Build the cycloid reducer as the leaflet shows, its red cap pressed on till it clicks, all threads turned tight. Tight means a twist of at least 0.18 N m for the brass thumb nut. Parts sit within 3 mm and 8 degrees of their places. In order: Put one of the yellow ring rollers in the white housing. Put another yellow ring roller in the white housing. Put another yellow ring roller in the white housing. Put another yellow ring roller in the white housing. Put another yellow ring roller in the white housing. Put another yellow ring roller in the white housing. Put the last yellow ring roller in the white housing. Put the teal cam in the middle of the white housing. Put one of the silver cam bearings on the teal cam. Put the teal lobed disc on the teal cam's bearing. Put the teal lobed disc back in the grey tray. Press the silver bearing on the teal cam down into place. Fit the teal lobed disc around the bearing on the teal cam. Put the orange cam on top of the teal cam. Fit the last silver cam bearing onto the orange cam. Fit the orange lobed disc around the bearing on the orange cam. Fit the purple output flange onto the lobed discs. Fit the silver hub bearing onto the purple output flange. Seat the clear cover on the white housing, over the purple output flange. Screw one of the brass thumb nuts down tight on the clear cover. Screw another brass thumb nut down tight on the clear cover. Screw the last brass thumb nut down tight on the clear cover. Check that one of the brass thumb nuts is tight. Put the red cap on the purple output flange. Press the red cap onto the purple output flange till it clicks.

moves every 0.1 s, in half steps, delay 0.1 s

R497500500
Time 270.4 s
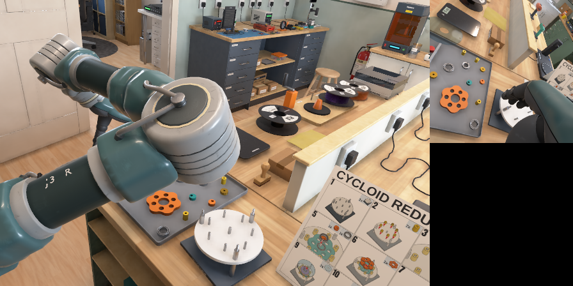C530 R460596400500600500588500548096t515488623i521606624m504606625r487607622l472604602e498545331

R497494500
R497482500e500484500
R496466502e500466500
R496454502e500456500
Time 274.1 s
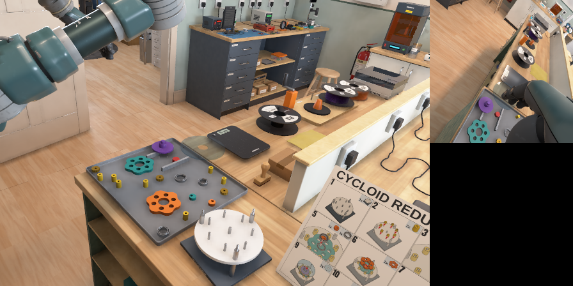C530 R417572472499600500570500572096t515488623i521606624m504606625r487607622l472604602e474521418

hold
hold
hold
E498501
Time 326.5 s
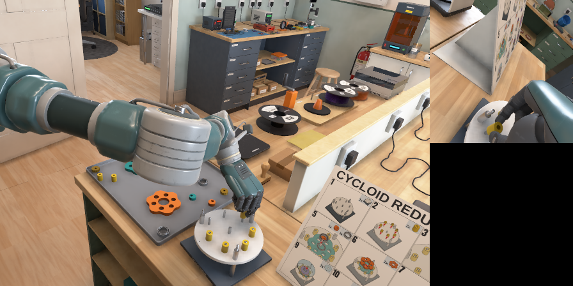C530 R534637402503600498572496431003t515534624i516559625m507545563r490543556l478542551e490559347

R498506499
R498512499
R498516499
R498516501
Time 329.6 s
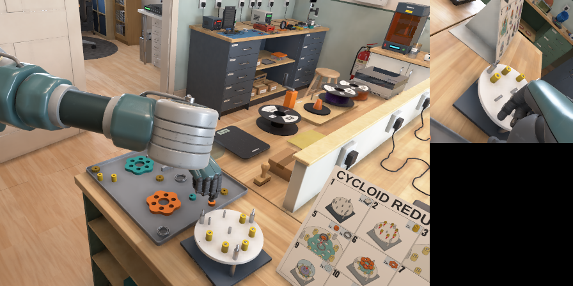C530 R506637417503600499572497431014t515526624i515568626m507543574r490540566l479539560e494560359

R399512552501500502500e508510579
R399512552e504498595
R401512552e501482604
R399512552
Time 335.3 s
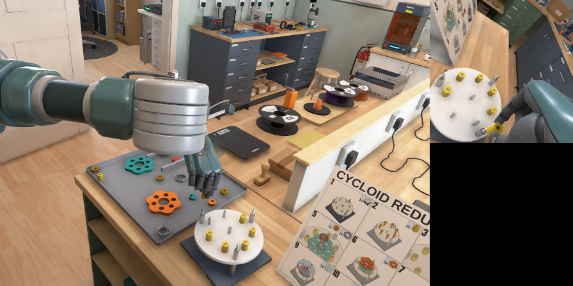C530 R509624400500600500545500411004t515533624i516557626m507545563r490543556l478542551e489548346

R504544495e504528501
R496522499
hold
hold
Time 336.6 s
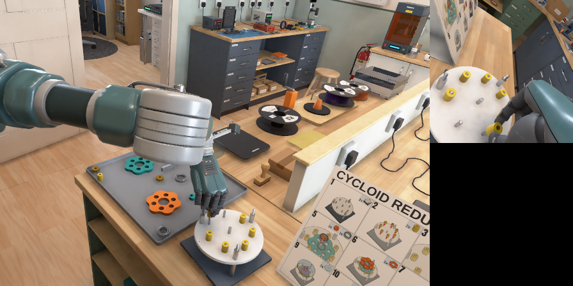C530 R513634397500600498544498410004t515533624i516557626m507545563r490543556l478542551e490552347

R496510499
R498512501
R498508501
hold
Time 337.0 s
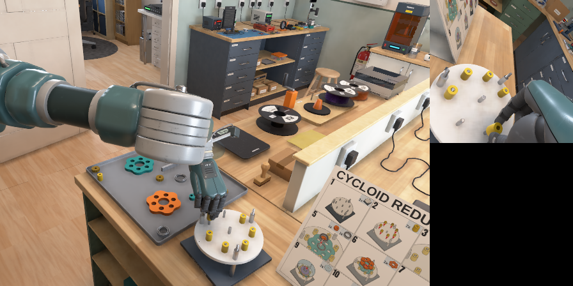C530 R513637397500600498544498410004t515533624i516557626m507545563r490543556l478542551e491553348

hold
R496504499
R496512499
R498518499
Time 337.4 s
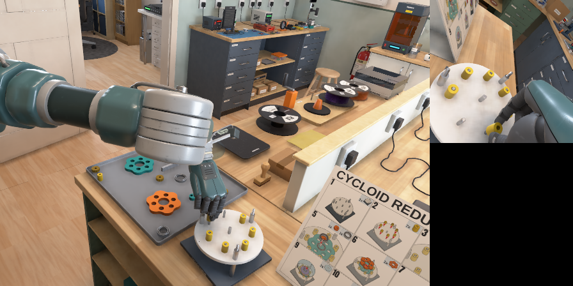C530 R512637397500600498544498410004t515533624i516557626m507545563r490543556l478542551e491553349

R498516501
R498512501e501514498
R496508499e499516496
Re499510496
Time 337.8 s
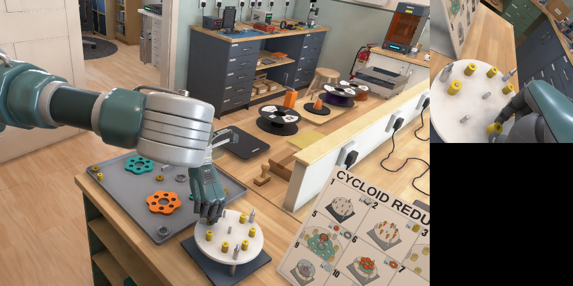C530 R513641397500600498544498410003t515533624i516557626m507545563r490543556l478542551e491554350

R498500501
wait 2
Rt501511497i502488496
Rt500504499i500496499
Rt500499500i500501500
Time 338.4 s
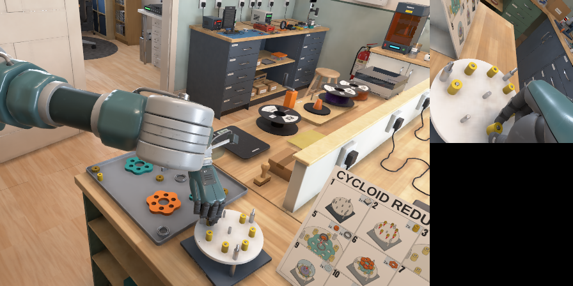C530 R513641397500600498544498410005t515532625i516558626m507545563r490543556l478542551e491556349

R496498499t500499500i500501500
Rt501498500i500502500
Rt501498500i500502500
Rt500495500i499507500m500500502r500499501l500499501
Rt500494500i499508500m500501504r500499502l501498503
R498498501t499497500m500499505r500498506l501498505
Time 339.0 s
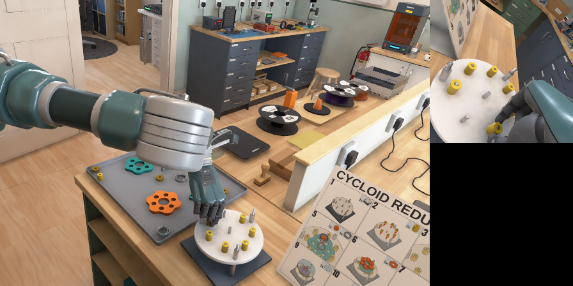C530 R513641397500600498544498410009t516529625i516562626m507545563r490543556l478541551e491556349

Rt500499500m500498507r500499504
Ri500501499
Ri500500499m499501503r500498503l500500502
Rm499500502r500498503
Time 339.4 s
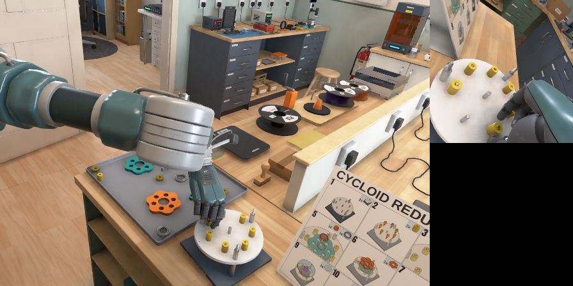C530 R513641397500600498544498410015t515526625i515568626m507543571r490541561l479539556e491556349

Rm500500502r500499503l500500502
Rm500500502r500500502l500500502
Rm500500502
R496494501r500501501
R493476502r500501501
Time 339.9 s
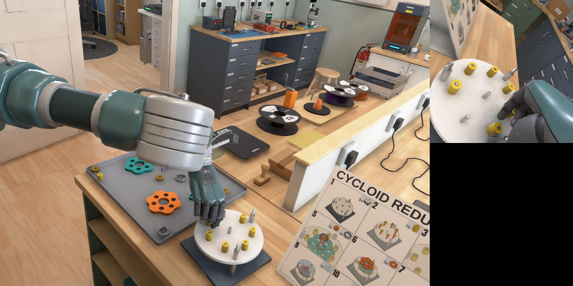C530 R513641397500600498544498410015t515526625i515568625m506544573r490539565l478539559e491556349

R486456506l501500501
R465446521500498500500
R441450537500496500500
R423470550500494500500
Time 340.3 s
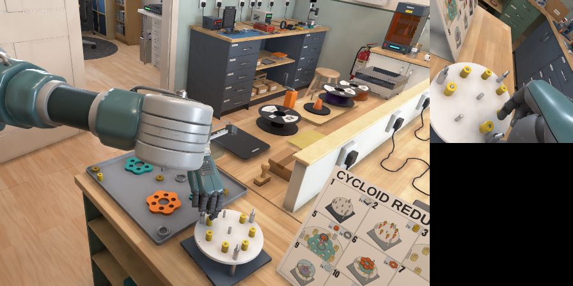C530 R510634399500600498544498410015t515526625i515568625m506543574r490540566l479539560e491554348

R413492556500492500500
R408508559500492500500e517500572
R406516558500492500500e516502582
R406520558500492500500e513508591
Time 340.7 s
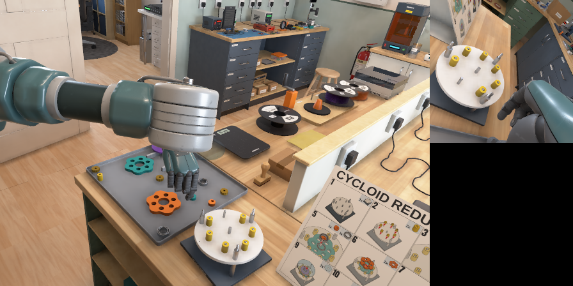C530 R493631410500600498549498413015t515526625i515568625m506543574r490540566l479539560e494553360

R406520558501492502500e507514598
R406520558501492502500e502518599
R406520558501492502500e493510608
R406520558502492501500e485500616
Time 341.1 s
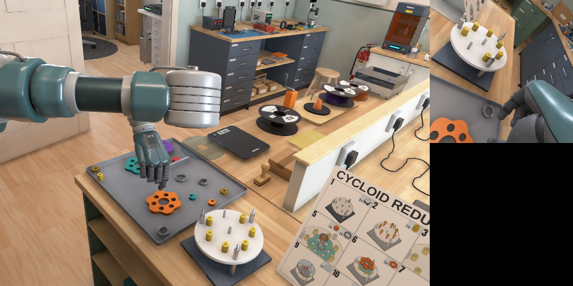C530 R474635422500600498554499416015t515526625i515568625m506543574r490540566l479539560e495555380

R408520559502492501500e477504614
R408520559500492500500
R408520559501492502500e457516610
R406522558501492502500e449506610
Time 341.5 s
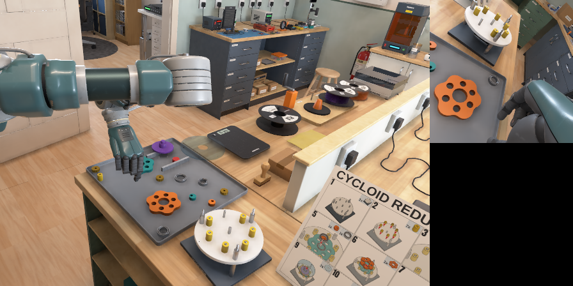C530 R455639434500600499559499419015t515526625i515568625m506543574r490540566l479539560e490557405

R408522559502492501500e444512605
R408524557500492500500
R416526553502492501500
R436534540
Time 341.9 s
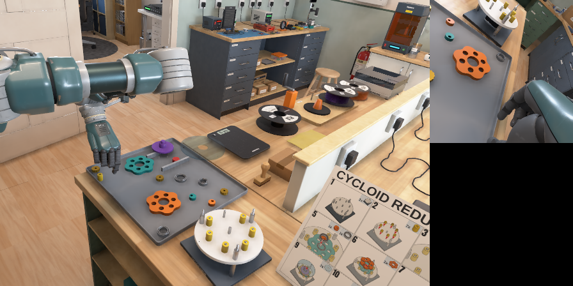C530 R436644446500600499563499423015t515526625i515568625m506543574r490540566l479539560e479561427

R460540524
R480528511499498502500
hold
hold
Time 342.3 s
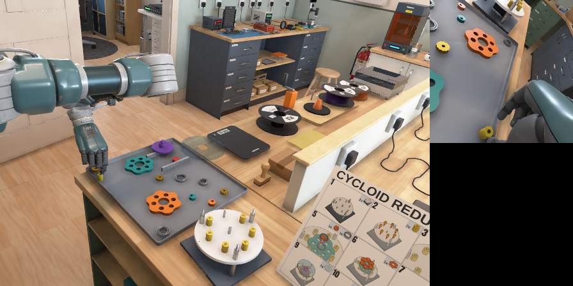C530 R426651452499600499565500424015t515526625i515568625m506543574r490540566l479539560e471568436

hold
hold
R499516498502500499500
R497530497
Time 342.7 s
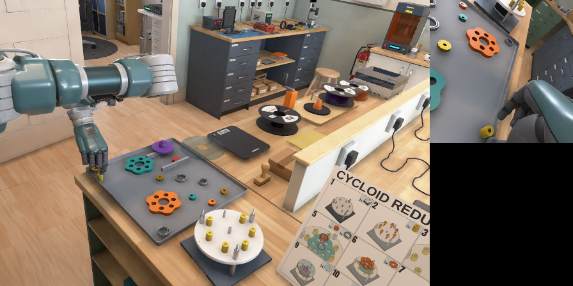C530 R426651452499600499566500425015t515526625i515568625m506543574r490540566l479539560e471568436

R497534497
R498526499
R498516499
hold
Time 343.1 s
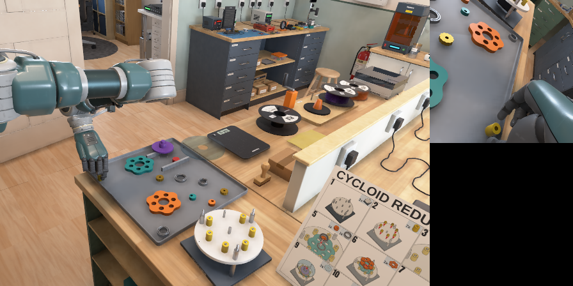C530 R426657452499600500566501424015t515526625i515568625m506543574r490540566l479539560e470571436

hold
hold
Rt500506500i500496500
hold
Rt500506500i500496500
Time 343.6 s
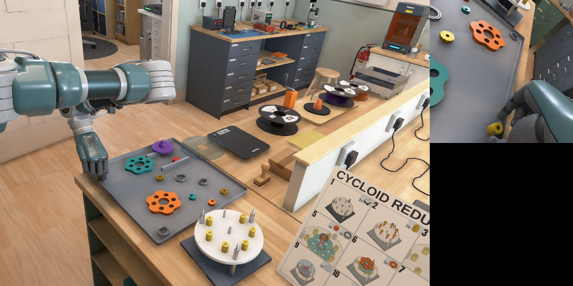C530 R426658452499600500566501424012t515528625i515566625m506543574r490540566l479539560e470572436

Rt500505499i500495500
Rt500505500
Rt500505500i501495500
Rt500500499i500499500
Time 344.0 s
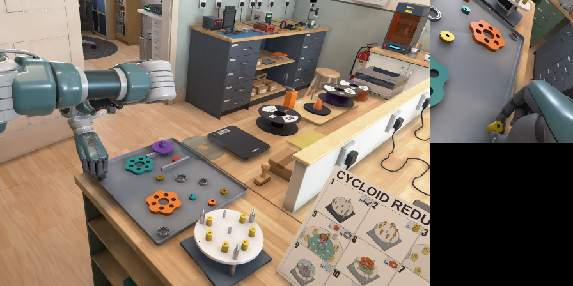C530 R426658452499600500566501424004t515534625i515562626m506544574r490540566l479539560e470572436

Rt500505498i501493498m500500499r500500499l500500499
Rt501510496i502488496m500500497r500500497l500500497
Rt501513495i502486495
R501488498t502513496i502488496m500500497r500500497l501500497
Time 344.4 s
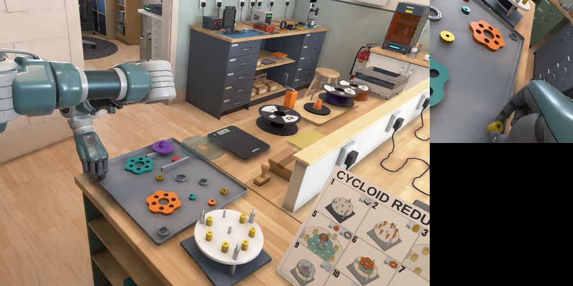C530 R426658452499600500566501424002t515535624i516560625m506544572r490540564l479539558e470572436

R508466494t502513496i502488496m500500497r500500497l501501498
R530452484m500500497l501501498
R557452469m500500497r500500497l500500498
R581460457
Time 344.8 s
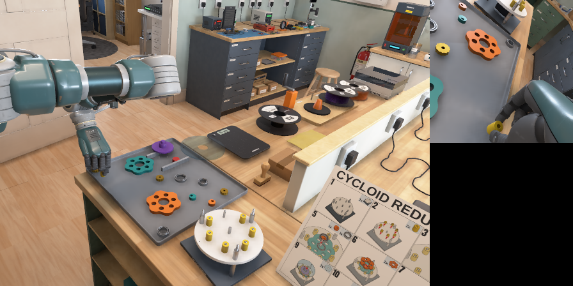C530 R429652450499600500566501425002t515535624i516560625m506544569r490540561l479540555e473567433

R591468452m500500497r500501497l500500498
R593474452
R593478452m500500497l500501498
R593478452m500500497r499501498
